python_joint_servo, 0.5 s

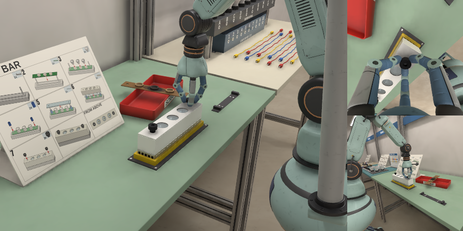R joints 9 11 120 2 40 167, 379 -66 99, 0 -1 -100, -100 -3 0, 19, tips 0 -17 146, 16 9 146, -15 8 146. Torso joints 255. Base. Camera -145 1024 647, 42 -79 -45, -87 -49 5
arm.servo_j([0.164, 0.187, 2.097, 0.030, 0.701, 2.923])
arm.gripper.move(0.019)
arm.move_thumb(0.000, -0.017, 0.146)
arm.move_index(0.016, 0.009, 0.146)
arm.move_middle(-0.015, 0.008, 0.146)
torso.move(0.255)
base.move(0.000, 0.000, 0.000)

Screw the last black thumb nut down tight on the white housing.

arm.servo_j([0.167, 0.184, 2.097, 0.032, 0.703, 2.721])
arm.gripper.move(0.027)
arm.move_thumb(0.000, -0.021, 0.146)
arm.move_index(0.019, 0.010, 0.146)
arm.move_middle(-0.019, 0.010, 0.146)
